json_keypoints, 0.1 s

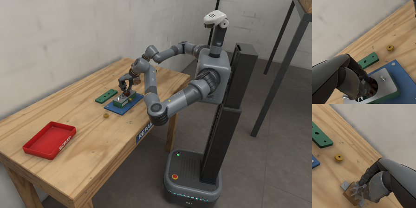R 556 -173 950, 0 0 -100, 99 -11 0, 4, tips 17 35 123, 24 55 125, 6 57 125, -13 42 56. L 551 85 968, -1 0 -100, -99 12 1, 5, tips 17 -33 123, 24 -54 125, 6 -54 125, -13 -41 58. Camera 180 1165 1634, 13 -82 -56, -98 -20 7
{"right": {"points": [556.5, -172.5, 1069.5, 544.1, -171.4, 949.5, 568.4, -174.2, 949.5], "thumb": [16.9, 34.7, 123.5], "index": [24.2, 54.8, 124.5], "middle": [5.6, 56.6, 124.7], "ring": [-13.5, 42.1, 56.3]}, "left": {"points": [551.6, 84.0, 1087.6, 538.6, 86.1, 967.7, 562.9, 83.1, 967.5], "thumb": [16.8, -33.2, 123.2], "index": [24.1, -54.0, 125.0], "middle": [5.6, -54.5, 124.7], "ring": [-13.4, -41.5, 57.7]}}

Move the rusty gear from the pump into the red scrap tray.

{"right": {"points": [555.4, -161.1, 1091.3, 545.2, -160.2, 971.4, 565.0, -162.6, 971.3], "thumb": [17.9, 51.7, 117.5], "index": [23.2, 46.8, 121.6], "middle": [5.6, 47.6, 120.7], "ring": [-13.5, 43.1, 56.3]}, "left": {"points": [551.2, 87.4, 1111.4, 540.4, 89.2, 991.5, 560.3, 86.9, 991.3], "thumb": [18.8, -49.2, 118.2], "index": [23.1, -46.0, 121.0], "middle": [5.6, -45.5, 120.7], "ring": [-13.4, -42.1, 56.4]}}
